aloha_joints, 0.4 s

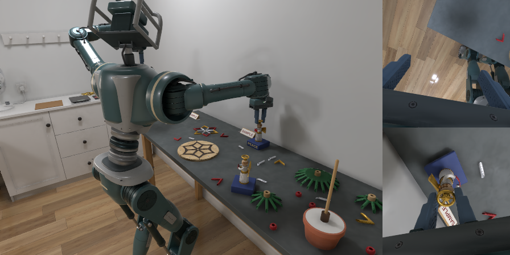R joints 94 31 -103 60 -82 82 -37, 599 -248 144, 0 0 -100, -91 42 0, 28. L joints 8 128 5 97 130 -97 9, 338 441 413, 0 0 -100, 0 -100 0, 110. Torso joints 401. Base. Camera -477 -837 594, 65 66 -37, 70 -71 -3
[0.140, 2.242, 0.082, 1.700, 2.267, -1.693, 0.152, 1.00, 1.636, 0.537, -1.793, 1.043, -1.430, 1.436, -0.644, 0.25, 0.401, 0.000, 0.000, 0.000]

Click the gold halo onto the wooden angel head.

[0.141, 2.241, 0.081, 1.702, 2.266, -1.692, 0.153, 1.00, 1.633, 0.535, -1.792, 1.040, -1.431, 1.434, -0.645, 0.39, 0.402, 0.000, 0.000, 0.000]
